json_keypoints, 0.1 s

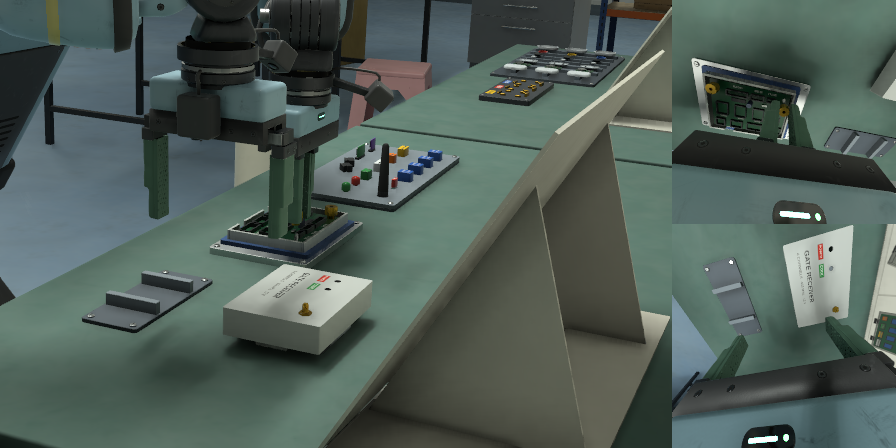R 610 -268 114, 1 0 -100, 100 5 1, 109. L 577 -44 55, 0 0 -100, 5 -100 0, 14. Base. Camera 1104 -1095 412, -39 87 -30, 90 43 5
{"right": {"points": [608.8, -267.9, 234.3, 545.4, -271.0, 113.6, 674.6, -264.6, 114.9]}, "left": {"points": [577.3, -43.8, 174.7, 578.3, -61.2, 54.7, 576.4, -27.5, 54.6]}, "base": [0.0, 0.0, 0.000]}

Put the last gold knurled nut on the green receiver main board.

{"right": {"points": [609.0, -267.8, 234.2, 545.6, -271.0, 113.5, 674.8, -264.5, 114.8]}, "left": {"points": [577.6, -41.5, 171.6, 578.5, -53.0, 51.8, 577.4, -33.0, 51.5]}, "base": [-0.2, 0.2, 0.000]}
